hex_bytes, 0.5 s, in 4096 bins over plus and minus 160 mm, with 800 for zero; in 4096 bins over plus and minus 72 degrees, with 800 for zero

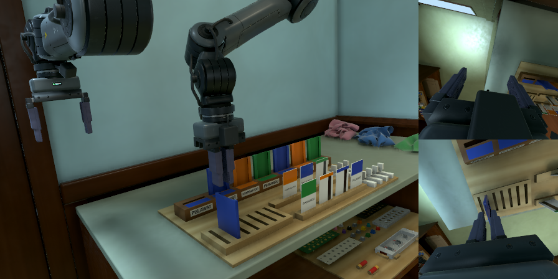R 10 207 600, -1 100 0, 87 0 50, 15. L -341 90 677, 0 100 0, 82 0 57, 94. Base. Camera 349, -2 20 98, 100 9 0

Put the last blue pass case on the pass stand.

78F7CCA097FB7FB794D79800800800800800800000800800800
